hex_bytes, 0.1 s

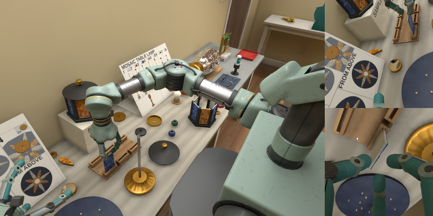R -179 632 551, 0 100 0, 83 0 -56, 24, tips 0 -20 147, 17 10 147, -17 10 146. L -304 529 325, 13 30 94, 99 2 -14, 142, tips 0 82 147, 71 -41 147, -71 -41 147. Base. Camera 767, 3 60 80, 100 -4 0

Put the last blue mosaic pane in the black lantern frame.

800800800800800800D4E800800800800800800800800800800800800800800800000800800800800800800800800800800800800
